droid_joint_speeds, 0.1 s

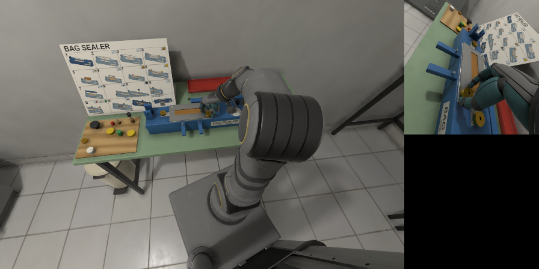R joints 12 -3 -20 126 43 55 -100, 382 -77 872, 0 0 -100, 72 69 0, 15, tips 15 21 105, 13 59 105, 5 37 62. Torso joints 415. Base. Head -25 57. Camera 3 129 1374, 49 -23 -84, -42 -91 0

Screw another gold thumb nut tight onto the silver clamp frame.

[0.00, 0.01, 0.00, -0.01, 0.00, 0.00, 0.00, 0.80, -0.012, -0.011, -0.002, 0.000, 0.000, 0.000, 0.000, 0.000, 0.000, 0.000, 0.000, 0.000, 0.00, 0.00, 0.00]
